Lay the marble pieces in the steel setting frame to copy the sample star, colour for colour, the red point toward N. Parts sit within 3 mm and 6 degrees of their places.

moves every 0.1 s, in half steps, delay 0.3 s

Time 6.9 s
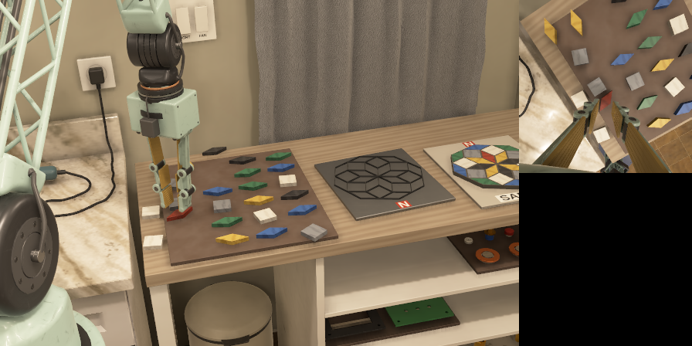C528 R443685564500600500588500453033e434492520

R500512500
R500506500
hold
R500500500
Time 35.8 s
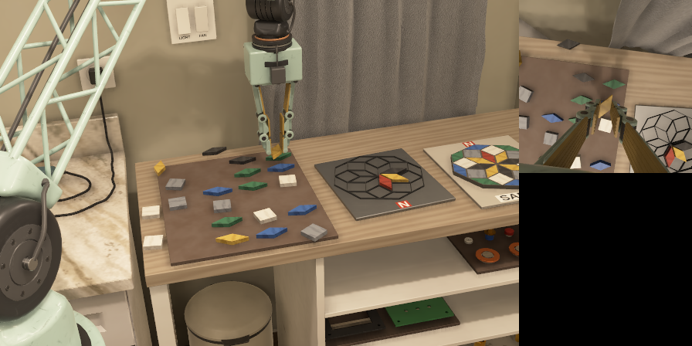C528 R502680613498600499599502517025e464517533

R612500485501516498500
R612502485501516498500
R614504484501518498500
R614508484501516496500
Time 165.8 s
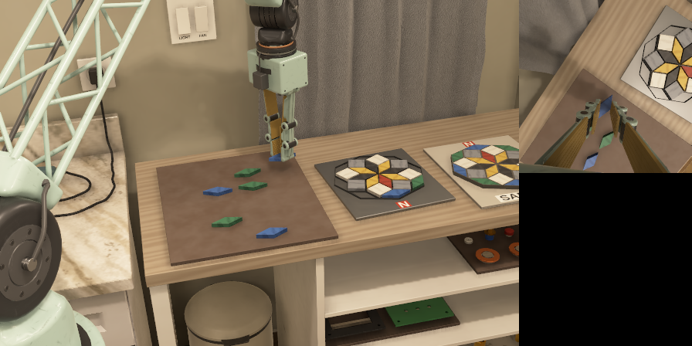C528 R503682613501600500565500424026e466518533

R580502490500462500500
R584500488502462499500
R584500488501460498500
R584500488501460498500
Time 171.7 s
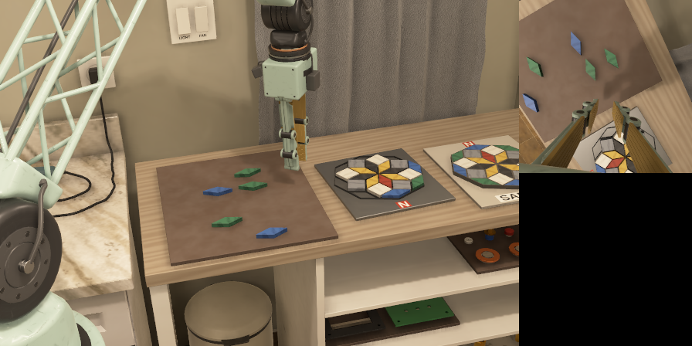C528 R507680595502600501541499591037e469508524

R453528497497494505500
R479518498499498504500
R492510500
hold
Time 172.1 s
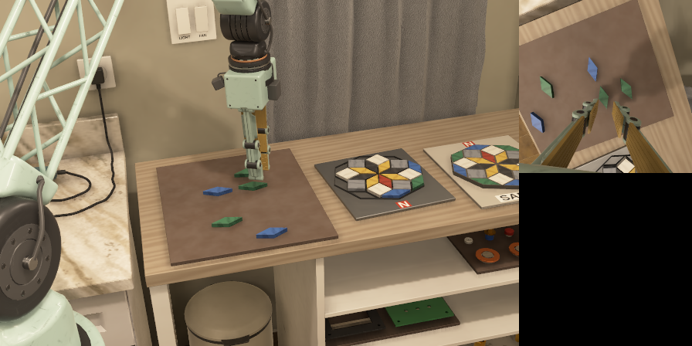C528 R487684593502600501530499595037e458506526

hold
hold
hold
R500506500
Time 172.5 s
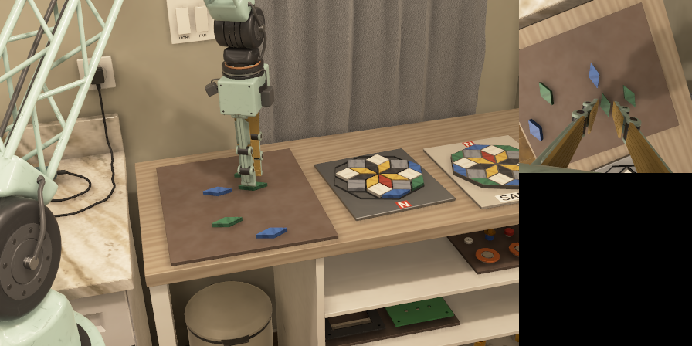C528 R484687592501600500529499596037e457507527

R500512500
R500516500
R500514500
R500510500
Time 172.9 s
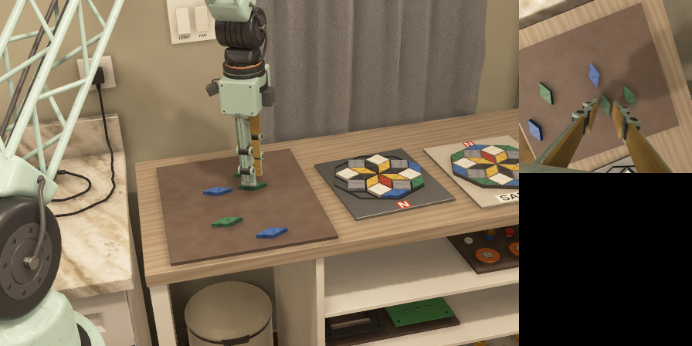C528 R484687592500600500530500596037e458507528

R500508500
hold
hold
R500500500500500500486
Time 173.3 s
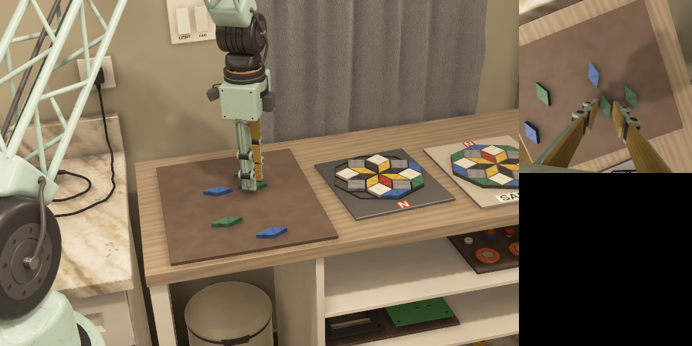C528 R484690592500600500530500596037e458509529

hold
hold
hold
R500500500500500500494
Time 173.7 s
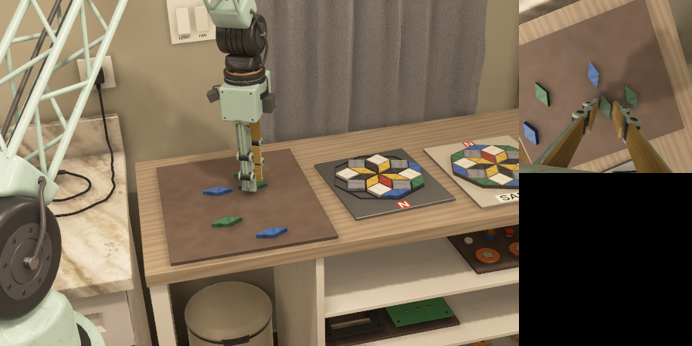C528 R484691592500600500530500596037e458509529

hold
hold
R500494500
R502484501
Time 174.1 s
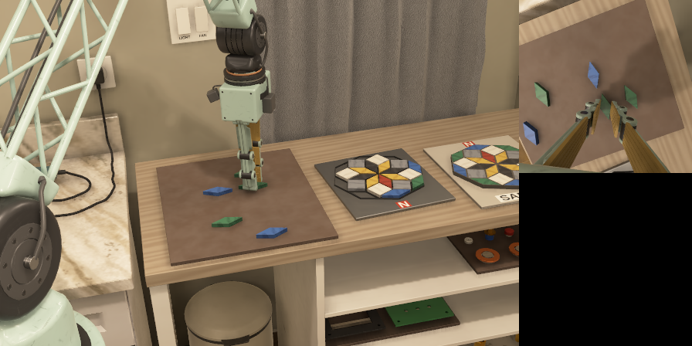C528 R484691592500600500530500596026e458509529

R509468504
R523454506500502500500
R551454512498506501500
R579464523498512501500
R602484529499518502500
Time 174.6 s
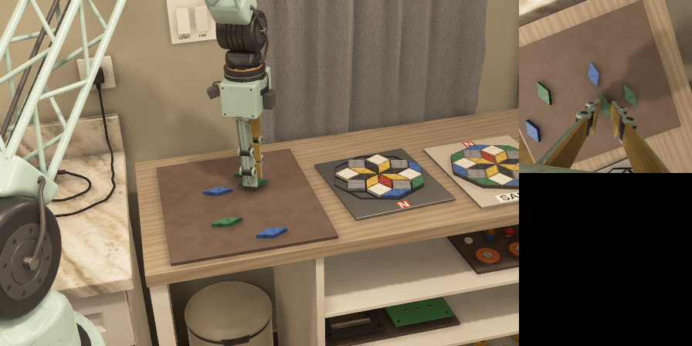C528 R484688592500600500529500596025e458507528

R608496529500522500500
R615500532501524498500
R613502532503526495500
R613502532503528495500
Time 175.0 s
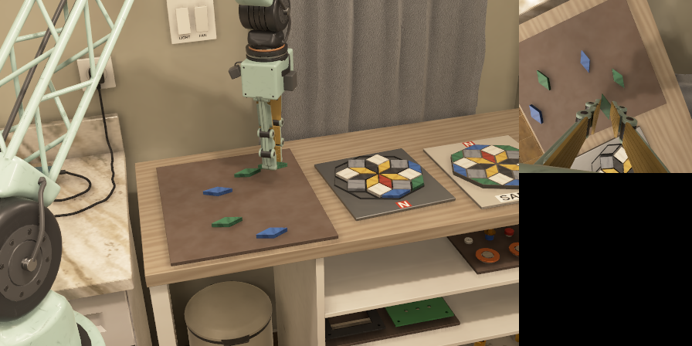C528 R496680596499600499535501594025e465508525

R613504530503528495500
R613502530503528497500
R613502530503528497500
R613506530503528495500
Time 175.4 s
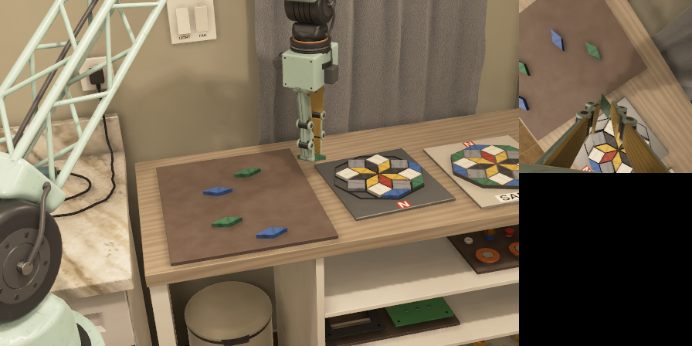C528 R522679604498600499553502584025e478518527

R611512533501526496500
R611520531503522495500
R604530529503518495500
R581534523503512495500
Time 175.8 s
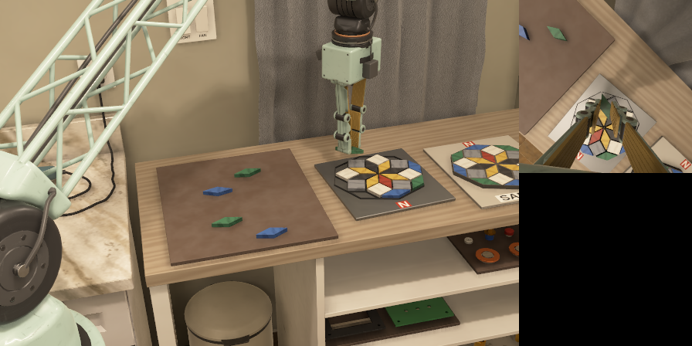C528 R545680611498600499569502572025e490532529

R557530517503506495500
R530522510
R511512503503502497500
hold
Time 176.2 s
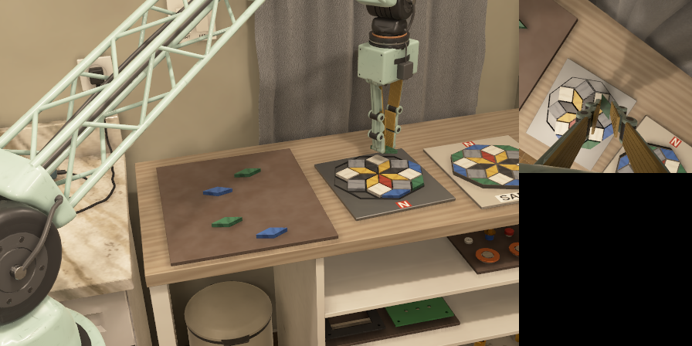C528 R565684617498600499578503562025e502551532

R500500500
hold
hold
hold
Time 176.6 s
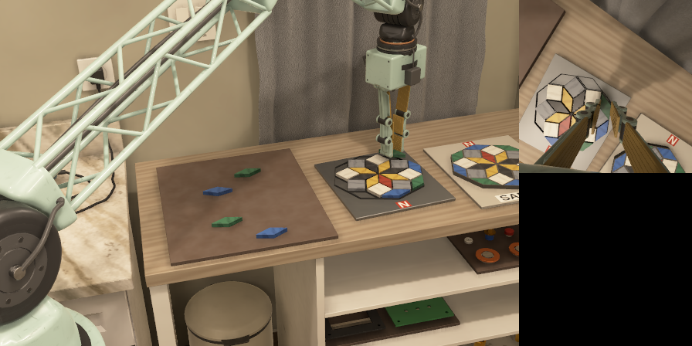C528 R569687618499600500579500561025e504555532

hold
R500504500
R500510500
R500512500
R500510500
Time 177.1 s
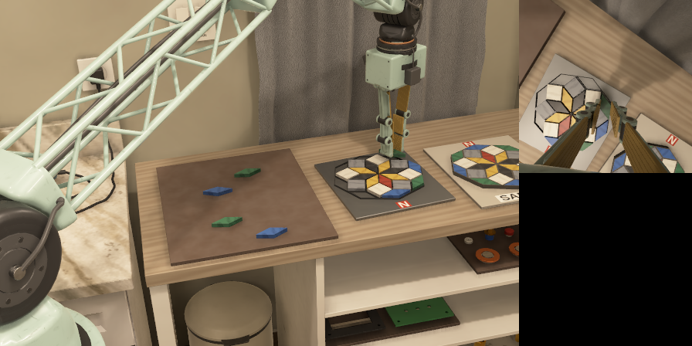C528 R569687618500600500579500561025e504555532

R500506500
R500504500
R500502500
hold
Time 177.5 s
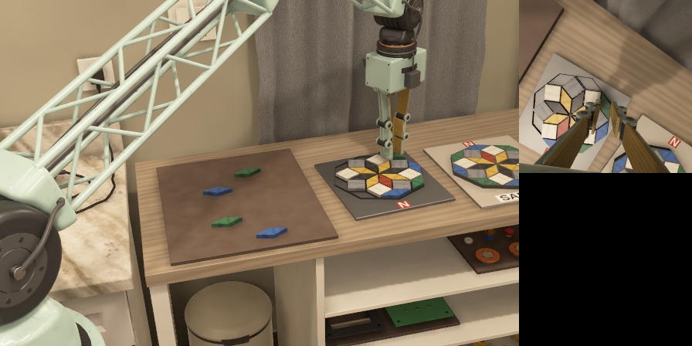C528 R569689618499600500579501561025e504556533

hold
R500500500500500500510
R500500500500500500505
hold
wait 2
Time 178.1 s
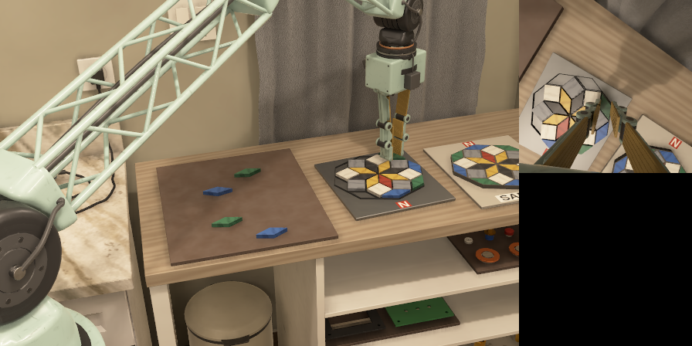C528 R569690618500600500579500561025e504556533

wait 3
R500494500
R500486500500500500506
R493468498
R480456495500498500500
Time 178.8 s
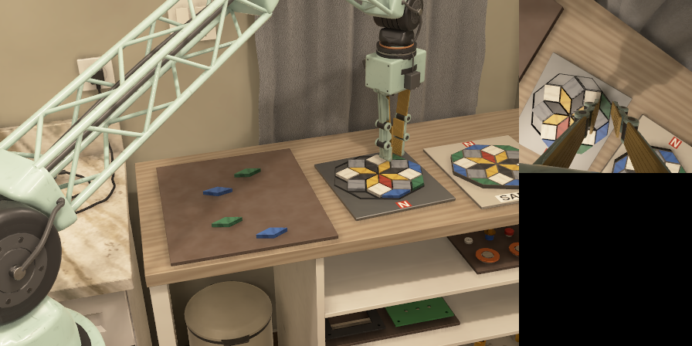C528 R569690618499600500579500561031e504556533

R453456488500494500500
R430468482500492500500
R407482474498488501500
R394492472498484501500
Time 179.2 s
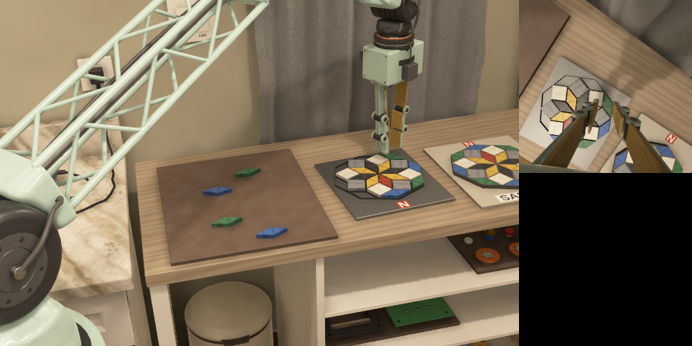C528 R566683617500600500578500562037e502551532

R388498472498482501500
R388498472499480502500
R388498472497480503500
R390500471497480503500
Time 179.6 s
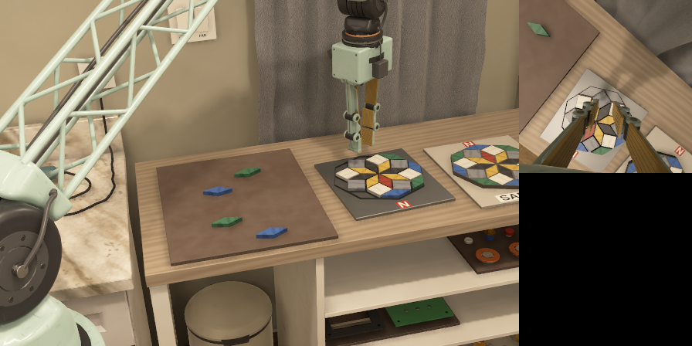C528 R550680612501600501573499568037e492533529

R390500471497480503500
R388498472497480503500
R388498472497478503500
R388500472497478503500
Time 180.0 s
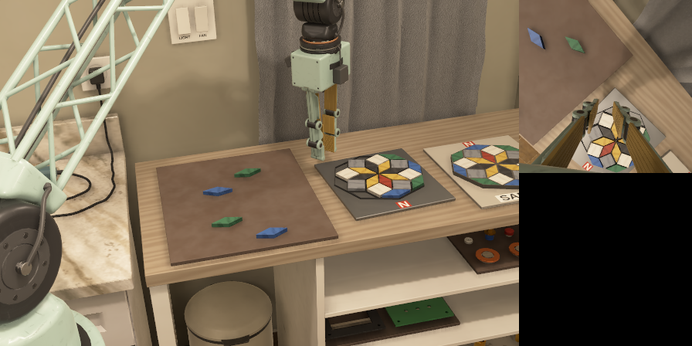C528 R524680605502600502561498579037e479519527

R390500471497480505500
R390502471497480505500
R390504473497480503500
R388508472497482503500
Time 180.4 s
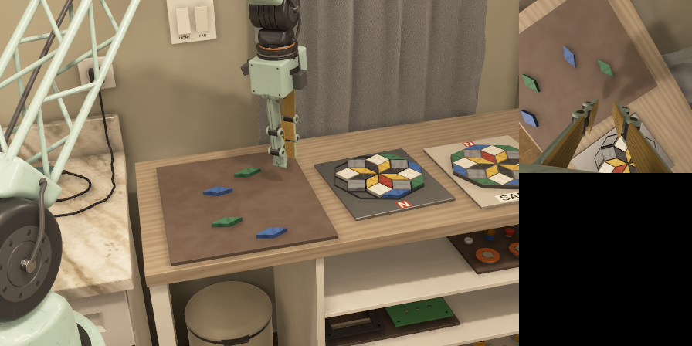C528 R501680598502600502548498587037e466509525

R395514474497484503500
R405524475497486505500
R427528484497492505500
R453526488497496503500
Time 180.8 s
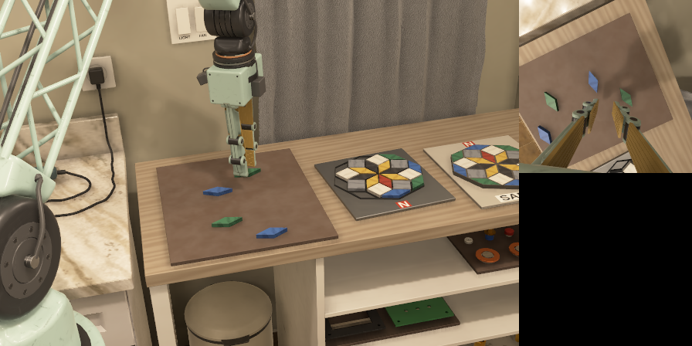C528 R480680593502600502538498593037e453502525

R477518494
R491512498
hold
hold
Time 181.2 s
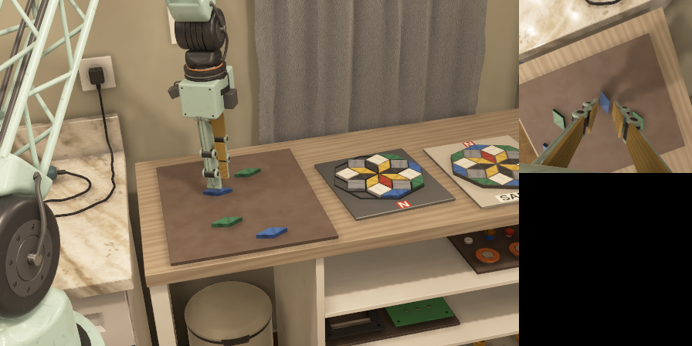C528 R464686588501600500531499595037e445501527

hold
R500506500
R500512500
R500516500
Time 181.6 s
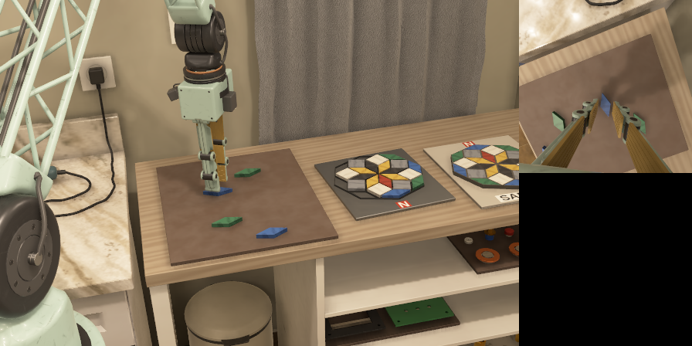C528 R464687588500600500531500595037e445502528

R500514500
R500510500
R500506500
R500504500
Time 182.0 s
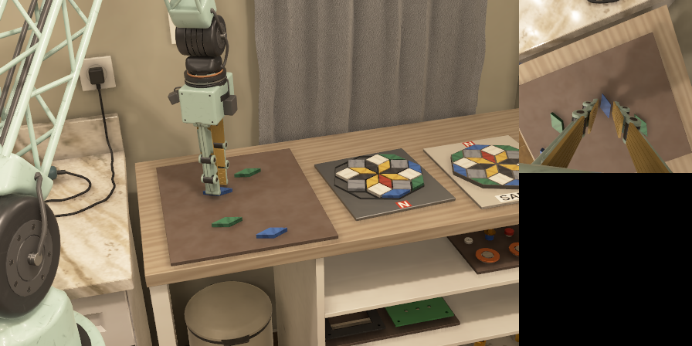C528 R464689588500600500531500595037e446504529

R500502500500500500486
hold
hold
hold
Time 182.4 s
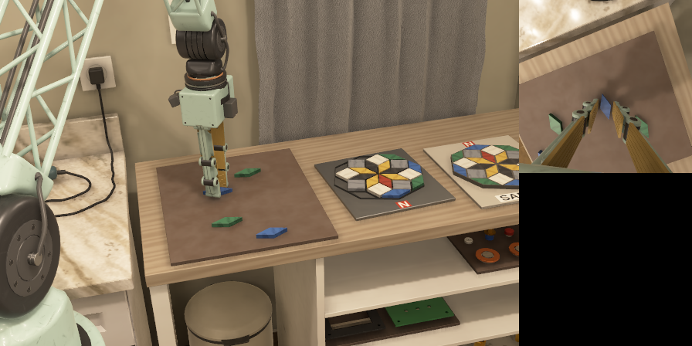C528 R464691588500600500531500595037e446505530

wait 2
R500494500500500500495
R502484501
R507468502
R516456506500498500500
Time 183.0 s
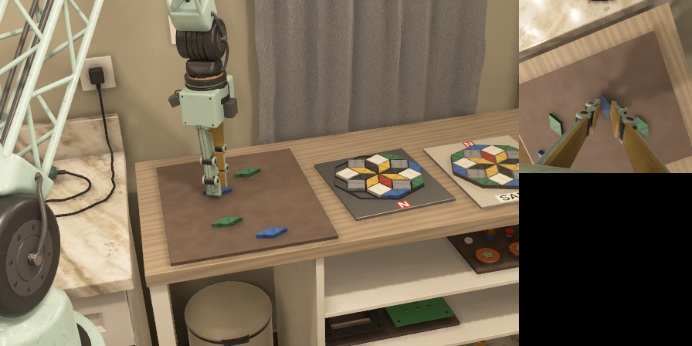C528 R464691588500600500531500595026e446505530

R534454511
R557464519501498502500
R583482528501496502500
R601494534500494500500
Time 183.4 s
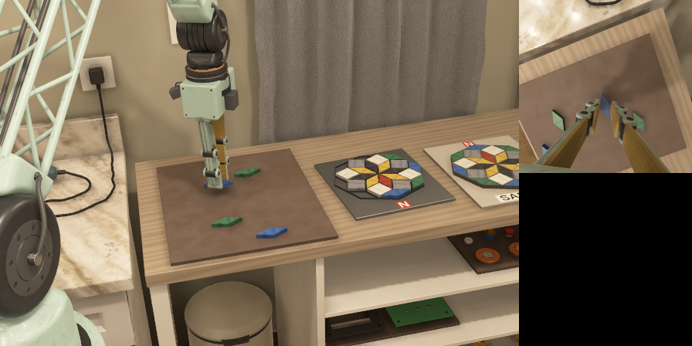C528 R465685589500600500530500595026e446501527

R609502538499494498500
R609502538501494498500
R609500538503492497500
R610502535503492497500
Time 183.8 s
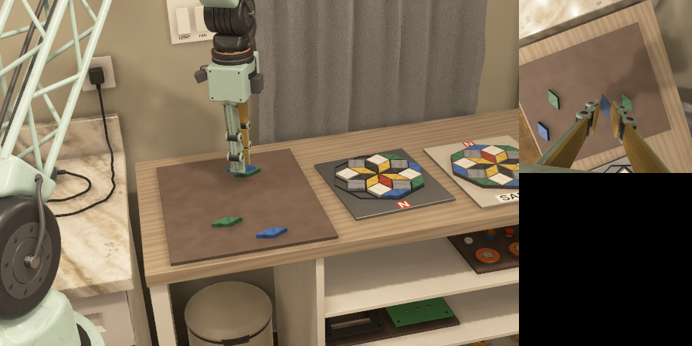C528 R478679593499600500528500596026e455503525

R610502537503494495500
R609502538503494495500
R609500538503492495500
R610502537503492497500
